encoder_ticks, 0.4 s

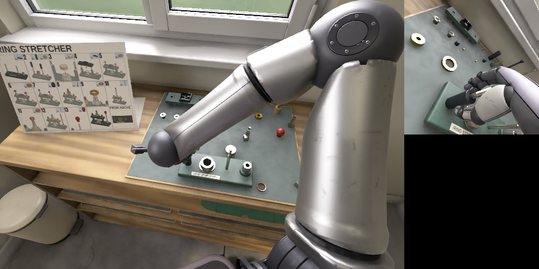R joints 140 22 42 131 84 71 -42, 417 -89 882, 2 0 -100, 74 -67 2, 30, tips 13 17 104, 20 60 106, 5 60 105, -9 35 49. Torso joints 681. Base. Head -20 51. Camera 122 -27 1348, 59 -21 -78, -34 -94 0
3640,2299,2529,3534,3000,2860,1569,30,13,17,104,20,60,106,5,60,105,-9,35,49,681,0,0,2048,1819,2631

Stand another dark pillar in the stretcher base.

3723,2344,2568,3515,3096,2902,1462,36,13,15,104,20,64,106,5,64,105,-9,33,55,682,0,0,2048,1820,2631
